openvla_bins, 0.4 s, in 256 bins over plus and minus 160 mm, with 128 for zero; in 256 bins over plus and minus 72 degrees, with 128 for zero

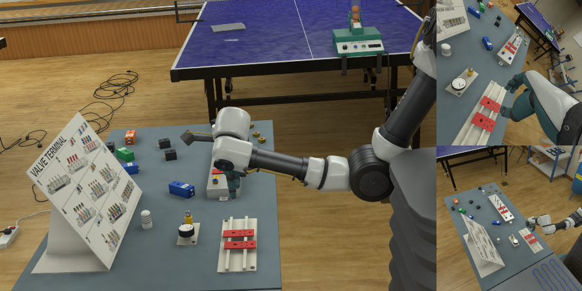R 36 103 1530, 8 93 37, 6 -37 93, 40, tips 15 19 124, 24 75 125, 6 74 125, -10 40 66, -21 39 60. Base. Camera 795, -9 -93 -36

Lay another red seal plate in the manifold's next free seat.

131 154 140 128 128 128 106 128 128 128 128 128 128 128 128 128 128 128 128 128 128 128 128 128 128
